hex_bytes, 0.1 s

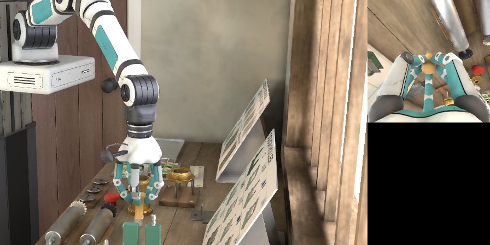R -93 497 1295, 0 100 0, 13 0 99, 26, tips 0 -21 147, 20 -6 147, 13 17 146, -13 18 147, -20 -6 147. Base. Camera 1423, 1 24 97, 100 -2 0

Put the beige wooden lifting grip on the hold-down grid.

80183F7557FE8027D5ED5800800800800800800800800800800800800800800800800800800
